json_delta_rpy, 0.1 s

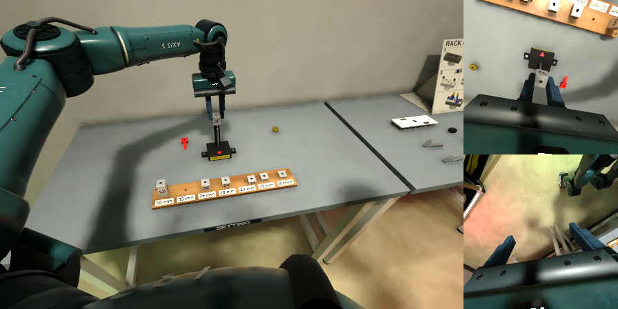R 134 -480 361, 0 0 -100, 0 100 0, 110. L 585 226 165, 0 -1 -100, -47 88 -1, 23. Base. Head 18 44. Camera 107 25 501, 68 22 -70, 30 -95 0

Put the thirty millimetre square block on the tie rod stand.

{"left": {"position": {"x": 0.1, "y": 0.1, "z": -3.0}, "grip": 0.00}}
